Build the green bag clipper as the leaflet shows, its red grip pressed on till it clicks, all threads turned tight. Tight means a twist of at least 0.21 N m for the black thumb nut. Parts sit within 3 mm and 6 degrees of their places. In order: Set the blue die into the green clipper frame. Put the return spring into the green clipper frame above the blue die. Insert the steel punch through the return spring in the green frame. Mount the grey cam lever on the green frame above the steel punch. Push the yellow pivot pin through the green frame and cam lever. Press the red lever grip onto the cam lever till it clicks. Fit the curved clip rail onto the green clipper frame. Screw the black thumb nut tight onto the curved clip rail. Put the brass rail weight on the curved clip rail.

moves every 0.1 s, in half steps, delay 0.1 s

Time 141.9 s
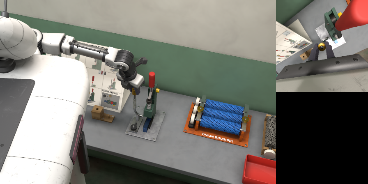C543 R499773543519595525580500441023e399706542

R500530498
R500524500
R500514500
hold
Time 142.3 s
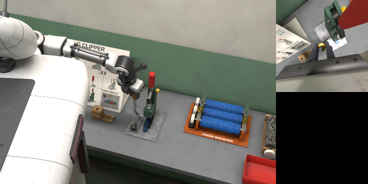C543 R499779543519595525580500441023e400709543

hold
R500502500500500500513
hold
hold
hold
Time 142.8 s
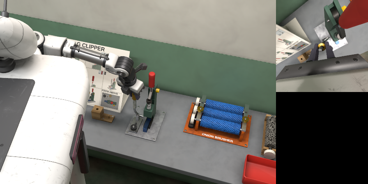C543 R499780543519595526580500441023e400709543

hold
R500500500
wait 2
R497488497500500500524
R494472493
R491450486
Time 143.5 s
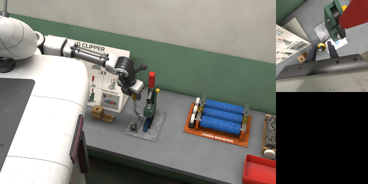C543 R499779543519595525580500441036e400709543

R488436482e487460488
R486428481
R485426477
R481428461
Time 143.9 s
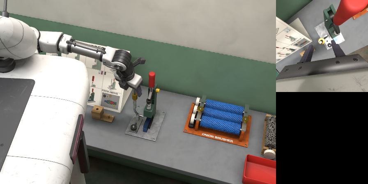C543 R497768540519595526580500441060e397702541

R478434443e486458483
R474452426e491468486
R474472418e500504500
R479490431e506520507
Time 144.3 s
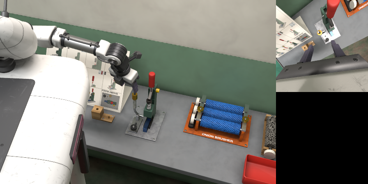C543 R492755529519595526581500441060e394695538

R486498454e507512505
R493500479e504500501
hold
R500502500
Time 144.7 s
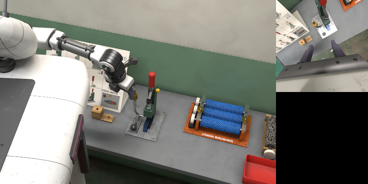C543 R489753519519595526580500441060e394697539

R500502500
hold
hold
hold
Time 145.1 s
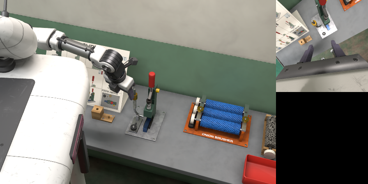C543 R489753519519595526580500441060e394697539

hold
hold
hold
hold
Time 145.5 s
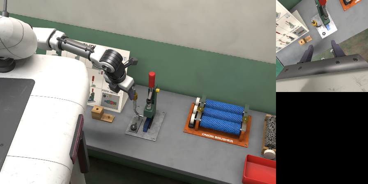C543 R489753519519595525580500441060e395697539

hold
hold
hold
hold
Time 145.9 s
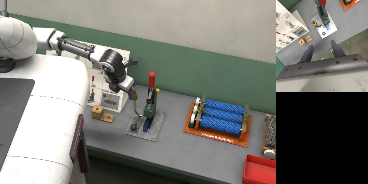C543 R489753519519595525580500441060e395697539

done
